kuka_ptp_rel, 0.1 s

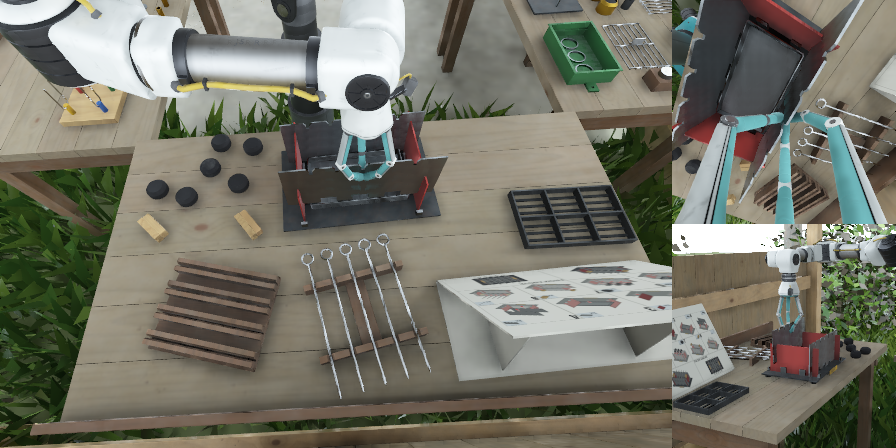R joints 50 88 -53 110 -93 87 -99, 388 -428 155, -1 1 -100, 50 -86 -1, 0, tips 0 -6 198, 4 3 199, -3 3 199. Torso joints 393. Base. Camera 530 -781 697, -23 38 -89, 89 45 -4

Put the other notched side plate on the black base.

PTP_REL {A1 -0.75, A2 -0.25, A3 -0.54, A4 -0.23, A5 -0.60, A6 -1.15, A7 0.03}
GRIP(61.2)
